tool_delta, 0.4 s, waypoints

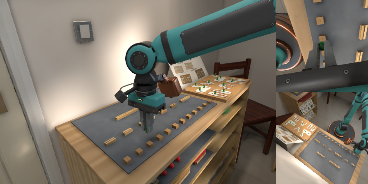R 11 292 443, 0 100 -1, -75 0 66, 11. Base. Camera 377, -2 35 94, 100 6 0

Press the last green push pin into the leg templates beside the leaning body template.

R327481501500499500489 B500500500
